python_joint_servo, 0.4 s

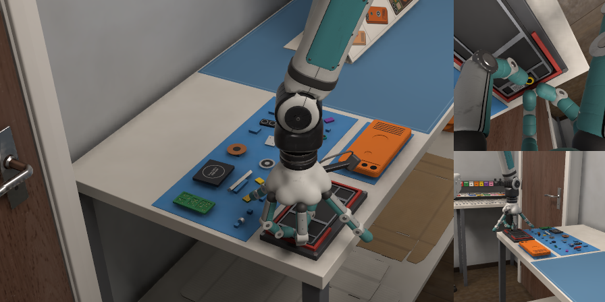R joints -40 48 110 2 21 -61, 423 315 24, 0 2 -100, -17 98 2, 17, tips 0 -17 133, 110 -36 132, 10 13 133, -10 14 133, -111 -36 131. Torso joints 818. Base. Camera -211 1068 874, 60 -57 -57, -72 -69 -6
arm.servo_j([-0.706, 0.844, 1.922, 0.037, 0.361, -1.073])
arm.gripper.move(0.017)
arm.move_thumb(0.000, -0.017, 0.133)
arm.move_index(0.110, -0.036, 0.132)
arm.move_middle(0.010, 0.013, 0.133)
arm.move_ring(-0.010, 0.014, 0.133)
arm.move_little(-0.111, -0.036, 0.131)
torso.move(0.818)
base.move(0.000, 0.000, 0.000)

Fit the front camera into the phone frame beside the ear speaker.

arm.servo_j([-0.706, 0.830, 1.929, 0.036, 0.368, -1.072])
arm.gripper.move(0.018)
arm.move_thumb(0.000, -0.016, 0.133)
arm.move_index(0.112, -0.037, 0.129)
arm.move_middle(0.009, 0.013, 0.133)
arm.move_little(-0.114, -0.037, 0.128)
